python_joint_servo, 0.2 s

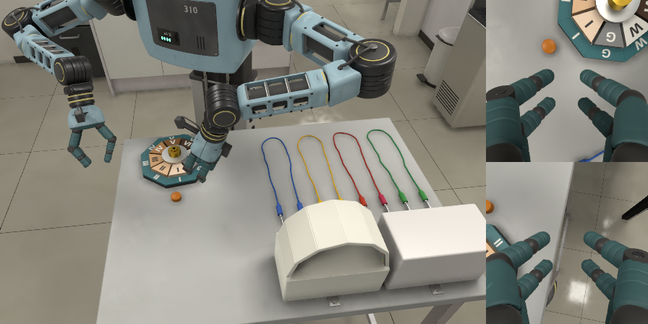R joints 51 62 -68 135 -130 63 -56, 427 -110 101, 44 37 -82, 64 -77 0, 35, tips 19 -26 131, 19 25 131, -19 25 131, -19 -25 131. L joints 92 67 -101 129 -86 66 -123, 367 155 109, -1 -32 -95, -100 5 0, 27, tips 18 21 131, 19 -22 131, -19 -22 131, -19 21 131. Torso joints 727. Base. Camera 926 498 786, -65 -27 -71, -37 93 -1
right.servo_j([0.892, 1.080, -1.190, 2.361, -2.272, 1.100, -0.982])
right.gripper.move(0.035)
right.move_thumb(0.019, -0.026, 0.131)
right.move_index(0.019, 0.025, 0.131)
right.move_middle(-0.019, 0.025, 0.131)
right.move_ring(-0.019, -0.025, 0.131)
left.servo_j([1.598, 1.172, -1.765, 2.252, -1.494, 1.155, -2.152])
left.gripper.move(0.027)
left.move_thumb(0.018, 0.021, 0.131)
left.move_index(0.019, -0.022, 0.131)
left.move_middle(-0.019, -0.022, 0.131)
left.move_ring(-0.019, 0.021, 0.131)
torso.move(0.727)
base.move(0.000, 0.000, 0.000)

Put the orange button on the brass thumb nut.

right.servo_j([0.955, 0.828, -1.273, 2.274, -2.302, 1.159, -1.026])
right.move_index(0.019, 0.026, 0.131)
right.move_middle(-0.019, 0.026, 0.131)
right.move_ring(-0.019, -0.026, 0.131)
left.servo_j([1.574, 1.319, -1.757, 2.219, -1.465, 1.071, -2.142])
left.move_thumb(0.018, 0.022, 0.131)
left.move_index(0.019, -0.021, 0.131)
left.move_middle(-0.019, -0.021, 0.131)
torso.move(0.726)
